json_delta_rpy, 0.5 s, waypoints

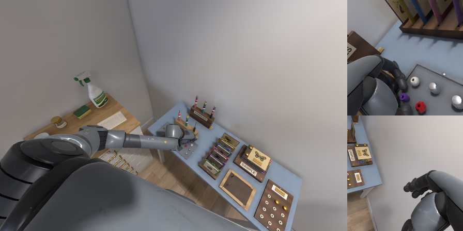R 253 -681 1362, -25 -12 -96, 93 24 -28, 96, tips 17 -13 122, 29 106 123, 6 107 125, -18 107 121. L 478 69 803, 1 1 -100, -72 69 0, 11, tips 17 -27 108, 26 -65 109, 6 -44 75, -13 -40 67. Base. Head 22 53. Camera 118 27 1559, 56 22 -80, 37 -93 0

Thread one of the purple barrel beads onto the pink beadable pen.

{"right": {"position": {"x": 0.5, "y": 0.3, "z": 0.0}, "rotation": {"roll": 0.1, "pitch": -0.3, "yaw": 0.0}, "thumb": {"thumb_x": 0.0, "thumb_y": 0.1, "thumb_z": 0.0}, "index": {"index_x": 0.0, "index_y": -0.1, "index_z": 0.0}, "middle": {"middle_x": 0.0, "middle_y": -0.1, "middle_z": 0.0}, "ring": {"ring_x": 0.0, "ring_y": -0.1, "ring_z": 0.0}}, "left": {"position": {"x": -0.2, "y": 0.5, "z": -1.3}, "rotation": {"roll": 0.1, "pitch": 0.1, "yaw": 0.0}, "grip": 0.03, "thumb": {"thumb_x": 0.8, "thumb_y": -5.1, "thumb_z": -0.1}, "index": {"index_x": 0.0, "index_y": 5.3, "index_z": -0.1}, "middle": {"middle_x": 0.0, "middle_y": 0.0, "middle_z": 0.1}, "ring": {"ring_x": -0.1, "ring_y": -0.1, "ring_z": -0.5}}, "base": {"forward": 0.1, "left": 0.0, "turn_left": 0.0}, "head": {"pan": -0.1, "tilt": 0.0}}
